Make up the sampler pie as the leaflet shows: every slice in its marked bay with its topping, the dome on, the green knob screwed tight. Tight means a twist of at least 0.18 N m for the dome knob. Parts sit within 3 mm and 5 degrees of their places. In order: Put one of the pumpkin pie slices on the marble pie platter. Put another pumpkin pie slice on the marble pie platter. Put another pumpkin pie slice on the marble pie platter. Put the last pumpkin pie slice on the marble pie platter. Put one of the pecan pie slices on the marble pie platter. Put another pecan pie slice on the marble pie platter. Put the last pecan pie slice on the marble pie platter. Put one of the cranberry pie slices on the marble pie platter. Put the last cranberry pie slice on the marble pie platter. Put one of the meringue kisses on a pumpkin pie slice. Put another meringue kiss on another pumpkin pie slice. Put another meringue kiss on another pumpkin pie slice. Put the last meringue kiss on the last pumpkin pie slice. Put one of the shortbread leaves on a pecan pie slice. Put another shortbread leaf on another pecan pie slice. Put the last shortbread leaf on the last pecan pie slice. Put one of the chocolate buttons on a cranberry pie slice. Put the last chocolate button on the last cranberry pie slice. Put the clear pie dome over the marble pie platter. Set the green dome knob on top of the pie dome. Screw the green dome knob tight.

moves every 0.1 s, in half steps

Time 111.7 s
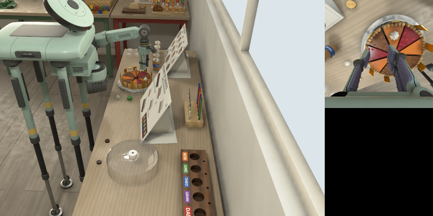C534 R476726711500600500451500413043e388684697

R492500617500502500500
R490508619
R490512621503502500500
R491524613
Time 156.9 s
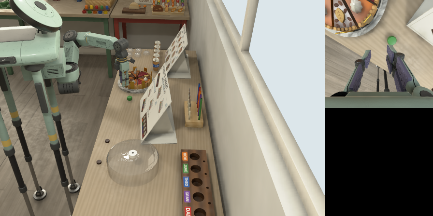C534 R445729656500600501558501418038e365677694

R488518379498504501500e562482498
R486520377498504501500e588506503
R488518376497504500500e602508498
R489518377497504500500e618510490
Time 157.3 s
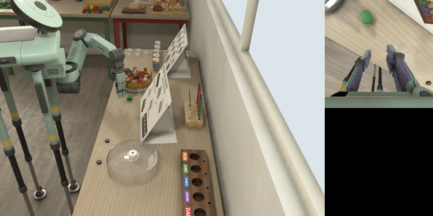C534 R442733626500600501555501416038e383675693

R488518376e634512478
R488518376497504500500e642512462
R488518376e643504441
R488518376498504501500e644502422
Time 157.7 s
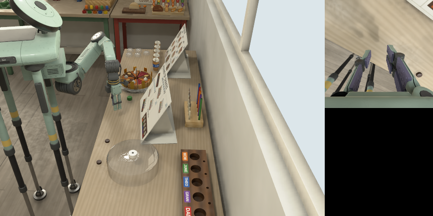C534 R439737599500600501553501415038e413675685

R490518374498504501500e646518408
R490518374497504500500e631514395
R488518373e610496380
R487516374497502500500e601514372
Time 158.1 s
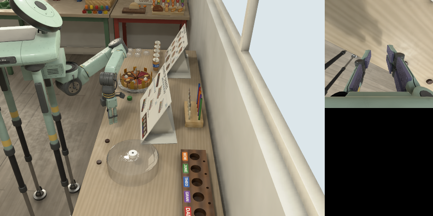C534 R437741572500600501550501414038e442676661

R488516383e582522374
R491516396497502500500e555506387
R492512420e533498414
R495508448
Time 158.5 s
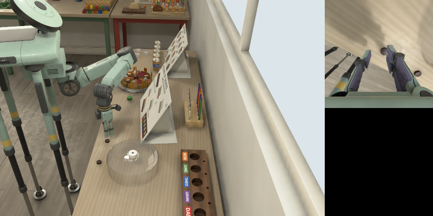C534 R435744550500600501549501413038e456678637

R498504474
hold
R502500499
R502500499
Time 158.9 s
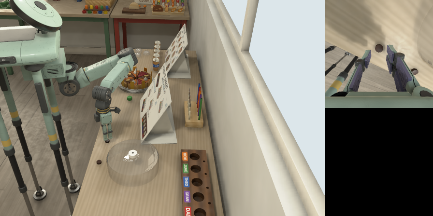C534 R434745546500600500549500413038e457678634

R502502499
R500514500
R500526500
R501532502
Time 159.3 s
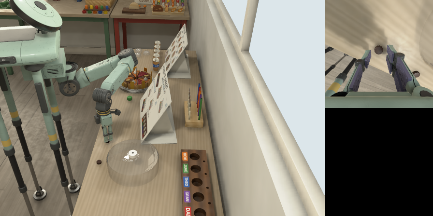C534 R435748546500600500549500413038e457679634

R500530500
R500520500
R500510500
hold
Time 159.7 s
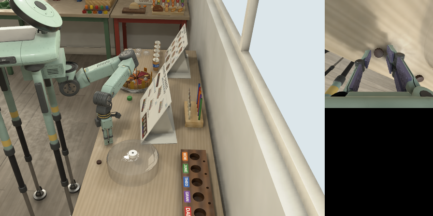C534 R435752546500600500549500413038e458681633

R500502500
R500500500500500500481
hold
R500500500
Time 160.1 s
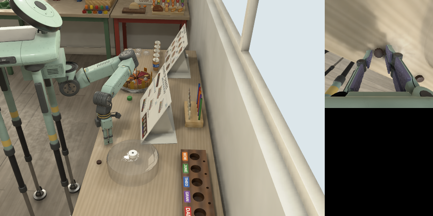C534 R435753546500600500549500413029e458681633

hold
hold
hold
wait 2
R501480502
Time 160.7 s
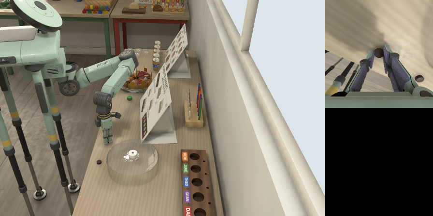C534 R435753546500600500549500413022e458681633

R503460510
R509448538
R515448569e468494580
R521456593500498500500e455506605
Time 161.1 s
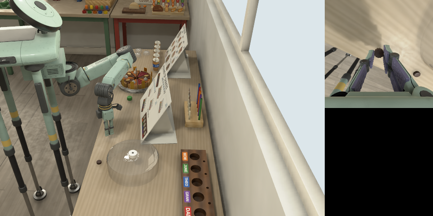C534 R436744552500600499549499413022e453678644

R525466612501496502500e440516622
R526476619501496502500e427524622
R526480619e419530615
R525482622503496500500e412534605
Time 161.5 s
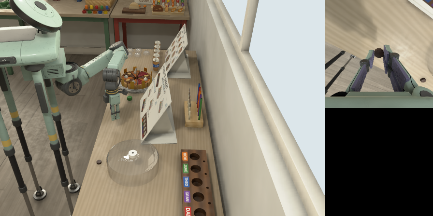C534 R442736580500600499551499414022e437683670

R526482623e405536596
R527482621503496500500e389508582
R526482623503496500500e378488568
R526482623503496500500e376480555
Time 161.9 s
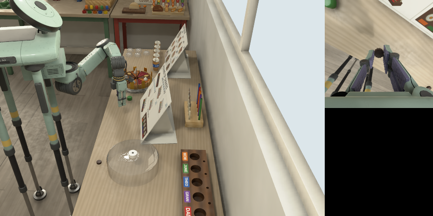C534 R448732607500600499554499416022e413686689

R526482619500494500500e390488537
R526480619e397480523
R526480623503496500500e413490518
R527482621503494500500e426484509
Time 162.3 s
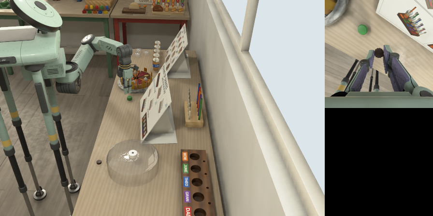C534 R452728630500600499557499418022e390684696

R528482619502494499500e434480503
R526480619502496499500
R527482621503496500500e468498502
R529482624503496500500e472476493
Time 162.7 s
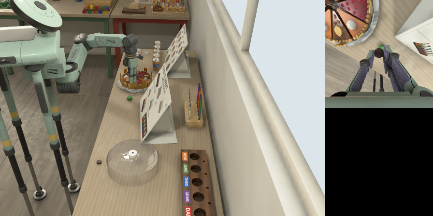C534 R459723660500600499560499420022e379682696

R528482622502496499500e482476493
R527480621502494499500
R528482622
R530488621504496499500
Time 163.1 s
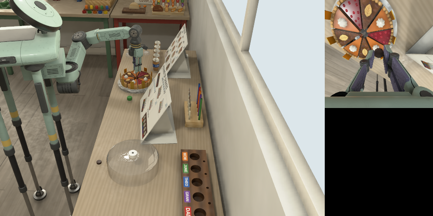C534 R465719687500600498563499422022e377679696

R528496615
R523514603502498499500
R520536585502498499500
R515558559
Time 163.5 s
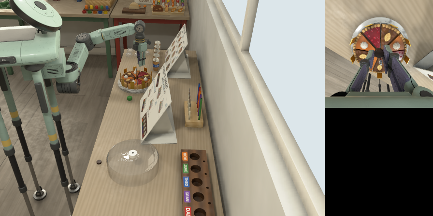C534 R469720707500600498564499423022e383682696

R511572534503498500500
R508566517
R504548505
R500524500
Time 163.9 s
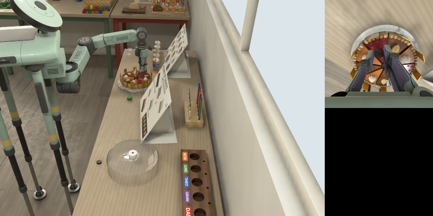C534 R471735714499600499565500424022e383689698

hold
hold
R500508500502504499500
R500518500502508499500
